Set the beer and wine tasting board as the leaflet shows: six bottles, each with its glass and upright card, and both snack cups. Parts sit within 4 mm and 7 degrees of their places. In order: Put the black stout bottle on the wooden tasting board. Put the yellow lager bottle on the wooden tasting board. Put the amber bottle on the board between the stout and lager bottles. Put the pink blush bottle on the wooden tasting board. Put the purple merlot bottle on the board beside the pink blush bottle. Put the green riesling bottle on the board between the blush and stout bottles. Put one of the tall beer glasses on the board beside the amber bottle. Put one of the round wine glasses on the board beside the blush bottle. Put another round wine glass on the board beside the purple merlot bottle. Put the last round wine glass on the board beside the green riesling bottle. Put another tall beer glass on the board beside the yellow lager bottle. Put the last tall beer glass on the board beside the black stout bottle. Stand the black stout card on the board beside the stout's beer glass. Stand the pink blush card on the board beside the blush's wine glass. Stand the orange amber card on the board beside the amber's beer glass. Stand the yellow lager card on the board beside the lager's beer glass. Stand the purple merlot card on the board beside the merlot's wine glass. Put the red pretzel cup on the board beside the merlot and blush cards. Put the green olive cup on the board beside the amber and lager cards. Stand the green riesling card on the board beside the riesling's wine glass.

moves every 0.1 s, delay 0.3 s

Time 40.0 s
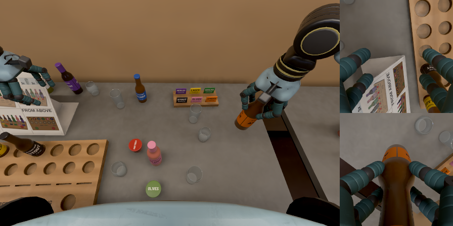C557 R563588313500600500430500572027t519479631i519522631m481520631r481481631e621536263 L394590330514599498486500401061t519539631i519461631m481461631r481539631e374551257 E500557

L534491491501479497500
L529492492501482498500e499495500
L521494493500487498500
hold
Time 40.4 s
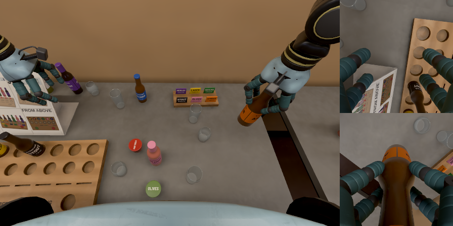C557 R562581313500600500430500572027t519479631i519522631m481520631r481481631e621535264 L409586328517599503517500401061t519539631i519461631m481461631r481539631e374551256 E500557

hold
hold
L500500499
hold
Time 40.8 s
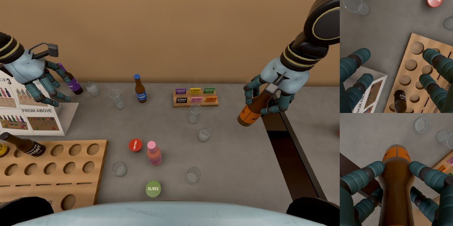C557 R562582313500600500430500571027t519479631i519522631m481520631r481481631e621535264 L417585326518598506533500406061t519539631i519461631m481461631r481539631e374550256 E500557

hold
B499503500
B498509500
R499498498 B498516500
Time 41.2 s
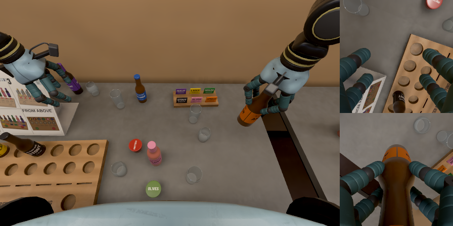C557 R562582313500600500430500571027t519479631i519522631m481520631r481481631e621535264 L417585326518598506534500406061t519539631i519461631m481461631r481539631e374550256 E500557

B497522500
B495529500
B494535500
B493540499
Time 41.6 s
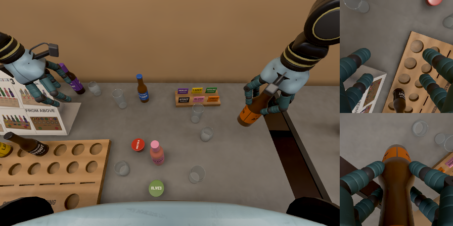C557 R562582313500600500430500571027t519479631i519522631m481520631r481481631e621535264 L417585326518598506534500406061t519539631i519461631m481461631r481539631e374550256 E500557

B492545499
B492549500
B491554500
B490558500
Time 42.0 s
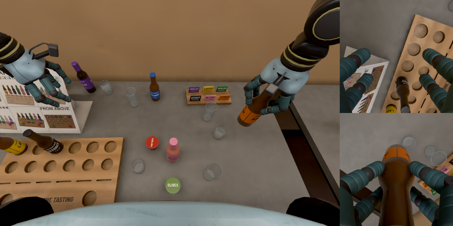C557 R562582313500600500430500571027t519479631i519522631m481520631r481481631e623535264 L417585326518598506534500406061t519539631i519461631m481461631r481539631e376550256 E500557

B490561499
Ri501476490m501478491r501521491 B489563499
Ri501476490m501478491r501521491 B489565499
Ri501476490m501478491r501521491 B489566500
